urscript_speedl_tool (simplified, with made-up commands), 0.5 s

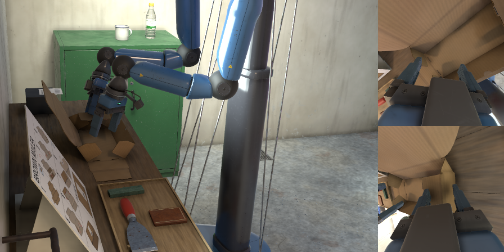R -325 636 1696, -19 82 -53, -37 45 82, 57. L -244 618 1495, -28 96 -3, 45 16 88, 94. Base. Camera 708, 2 37 93, 100 -6 0

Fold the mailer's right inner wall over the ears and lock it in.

right: speedl(in_tool([0.000, 0.000, 0.000, 0.00, 0.00, 0.00]), a=5)
right: rq_move(102)
left: speedl(in_tool([-0.071, -0.055, -0.015, -0.30, -0.21, 1.25]), a=5)
left: rq_move(0)
set_base([0.000, 0.000, 0.000])
